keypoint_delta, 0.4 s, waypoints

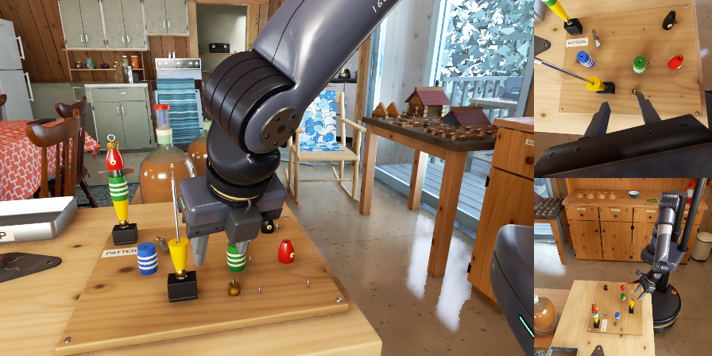R -61 227 396, -22 88 42, 89 0 46, 49. Camera 320, 0 31 95, 100 0 0

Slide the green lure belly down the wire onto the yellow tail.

R502517559520504518530503492
